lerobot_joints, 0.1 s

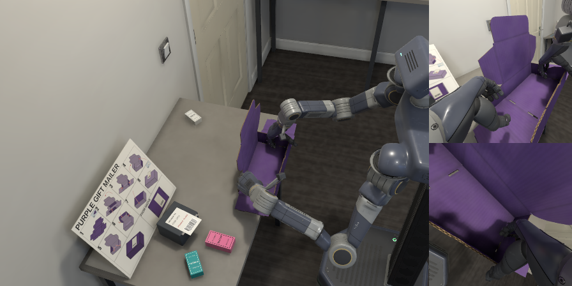R joints 12 47 -50 86 21 -108 35, 492 -88 904, -35 -16 -92, 94 0 -35, 84, tips 14 -8 124, 20 89 126, 6 92 125, -14 88 122, -28 91 108. L joints 57 41 -55 89 77 -69 -16, 532 177 955, 1 -52 -85, -87 42 -27, 44, tips 15 -17 124, 21 -76 126, 4 -76 125, -12 -77 122, -27 -79 109. Torso joints 587. Base. Camera 172 1191 2377, 30 -60 -74, -93 -35 -9
{"right_j1.pos": 12.0, "right_j2.pos": 47.4, "right_j3.pos": -50.3, "right_j4.pos": 86.2, "right_j5.pos": 20.8, "right_j6.pos": -108.0, "right_j7.pos": 35.0, "right_grip.pos": 88, "right_thumb_x.pos": 13.9, "right_thumb_y.pos": -8.4, "right_thumb_z.pos": 123.9, "right_index_x.pos": 19.7, "right_index_y.pos": 89.1, "right_index_z.pos": 126.0, "right_middle_x.pos": 5.7, "right_middle_y.pos": 92.4, "right_middle_z.pos": 125.1, "right_ring_x.pos": -14.1, "right_ring_y.pos": 88.0, "right_ring_z.pos": 121.9, "right_little_x.pos": -27.9, "right_little_y.pos": 91.4, "right_little_z.pos": 108.5, "left_j1.pos": 57.2, "left_j2.pos": 40.6, "left_j3.pos": -55.5, "left_j4.pos": 89.0, "left_j5.pos": 77.0, "left_j6.pos": -69.2, "left_j7.pos": -15.6, "left_grip.pos": 46, "left_thumb_x.pos": 14.9, "left_thumb_y.pos": -17.3, "left_thumb_z.pos": 124.3, "left_index_x.pos": 21.2, "left_index_y.pos": -76.4, "left_index_z.pos": 125.6, "left_middle_x.pos": 3.7, "left_middle_y.pos": -75.9, "left_middle_z.pos": 125.2, "left_ring_x.pos": -12.4, "left_ring_y.pos": -77.2, "left_ring_z.pos": 121.6, "left_little_x.pos": -27.3, "left_little_y.pos": -79.3, "left_little_z.pos": 108.7, "t1.pos": 587.3, "forward.pos": 0.0, "left.pos": 0.0, "turn_left.pos": 0.0}

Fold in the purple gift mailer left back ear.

{"right_j1.pos": 11.6, "right_j2.pos": 47.3, "right_j3.pos": -50.6, "right_j4.pos": 83.8, "right_j5.pos": 21.4, "right_j6.pos": -107.6, "right_j7.pos": 34.2, "right_grip.pos": 88, "right_thumb_x.pos": 14.9, "right_thumb_y.pos": -5.4, "right_thumb_z.pos": 124.9, "right_index_x.pos": 20.7, "right_index_y.pos": 94.3, "right_index_z.pos": 126.0, "right_middle_x.pos": 3.7, "right_middle_y.pos": 94.4, "right_middle_z.pos": 125.1, "right_ring_x.pos": -12.2, "right_ring_y.pos": 89.2, "right_ring_z.pos": 121.7, "right_little_x.pos": -27.9, "right_little_y.pos": 91.4, "right_little_z.pos": 108.7, "left_j1.pos": 57.2, "left_j2.pos": 40.8, "left_j3.pos": -55.5, "left_j4.pos": 87.3, "left_j5.pos": 72.1, "left_j6.pos": -65.1, "left_j7.pos": -1.7, "left_grip.pos": 46, "left_thumb_x.pos": 15.0, "left_thumb_y.pos": -17.7, "left_thumb_z.pos": 124.5, "left_index_x.pos": 21.2, "left_index_y.pos": -75.9, "left_index_z.pos": 125.9, "left_middle_x.pos": 3.7, "left_middle_y.pos": -76.0, "left_middle_z.pos": 125.2, "left_ring_x.pos": -12.5, "left_ring_y.pos": -77.0, "left_ring_z.pos": 121.5, "left_little_x.pos": -27.0, "left_little_y.pos": -79.4, "left_little_z.pos": 109.5, "t1.pos": 587.6, "forward.pos": 0.0, "left.pos": 0.0, "turn_left.pos": 0.0}
